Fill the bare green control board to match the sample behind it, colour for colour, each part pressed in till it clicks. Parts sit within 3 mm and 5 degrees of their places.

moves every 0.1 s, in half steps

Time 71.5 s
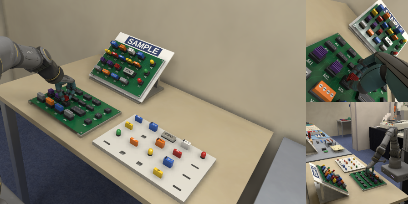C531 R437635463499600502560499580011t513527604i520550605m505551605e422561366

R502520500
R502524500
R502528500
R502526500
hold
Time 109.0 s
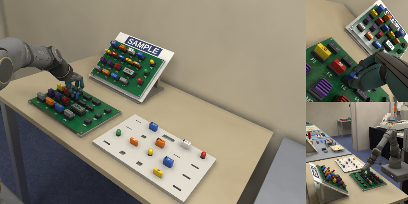C531 R443636473500600504559497580004t512531605i520547606m505547605e423565375

R502506500
R502496500
R502494500
hold
hold
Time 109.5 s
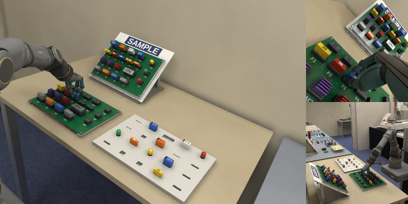C531 R443636473500600503560497580004t512531605i520547606m506547606e423565375

hold
R500498500t502515494i498492497m499493497
Rt501505498i499497499m500498499
Rt500499500i500501500m500501500
R502496500t500499500i500501500
R502484498t500499500i500502500m500502500
R506472496t500498500i500502500m500503500
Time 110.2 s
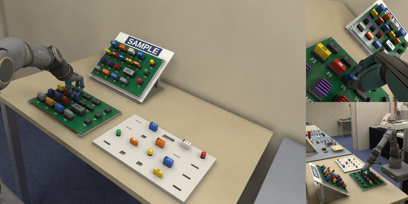C531 R443636473500600503560497580008t512528605i520549606m505549606e423565375

R530464481t500495500i500506500m500505500
R559464463t501490500i500510500m500510500
R589472446498500500500i500510499m500509499
R608478434
R616488425i500503500
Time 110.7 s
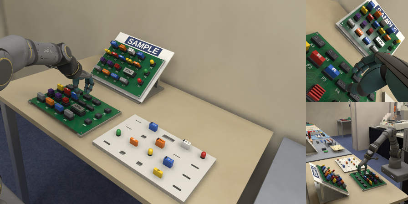C531 R454630466500600503560498580028t513519605i520559605m506559605e425562368

R620492421
R618494417498500500500
R616496415
R614498411
R610500406
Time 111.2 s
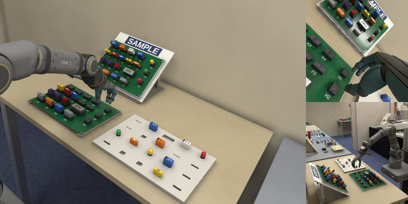C531 R477629450500600502559498580030t513518605i520561606m506560605e429560359

R606502402
R602500398498500500500
R598502394
R595504390
R591504388
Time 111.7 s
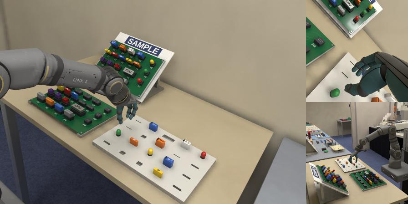C531 R497629429500600501560499580030t513518605i520561606m506560605e431559354

R587506384498498500500
R581506382
R577508380
R573510378
R571512378
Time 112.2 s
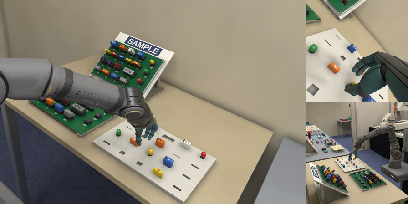C531 R512630408500600501559499581030t513518605i520561606m506560605e434559350

R565512385
R554514399
R542514423
R527514447498500500500
R515510470
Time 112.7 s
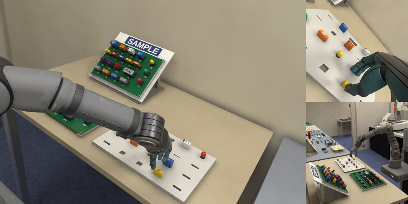C531 R523633387500600501559500581030t513518605i520561606m506560605e439560348

hold
hold
R502500500
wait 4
R500500502
hold
hold
